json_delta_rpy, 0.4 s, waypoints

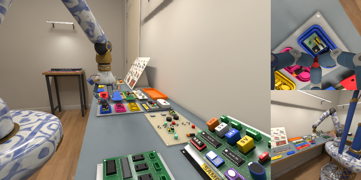R 378 230 55, 1 0 -100, -36 93 0, 8, tips 0 -13 132, 11 6 133, -10 6 132. Base. Camera 378 -347 265, 23 94 -26, 97 -24 2

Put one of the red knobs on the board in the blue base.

{"arm": {"position": {"x": 0.0, "y": 0.0, "z": -20.0}, "rotation": {"roll": 0.0, "pitch": 0.1, "yaw": -0.1}, "grip": 0.00, "thumb": {"thumb_x": 0.0, "thumb_y": 2.1, "thumb_z": -1.1}, "index": {"index_x": -3.6, "index_y": -1.8, "index_z": -2.2}, "middle": {"middle_x": 3.4, "middle_y": -1.7, "middle_z": -1.7}}, "base": {"forward": 0.1, "left": -0.1, "turn_left": 0.0}}
